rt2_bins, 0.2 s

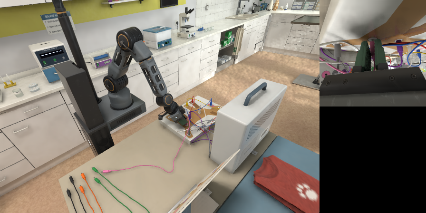R 236 -399 65, 42 -34 -84, 63 78 0, 11. Base. Camera -299 -886 699, 49 65 -58, 75 -65 -8

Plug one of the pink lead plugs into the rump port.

0 128 128 125 128 128 128 255 128 128 128
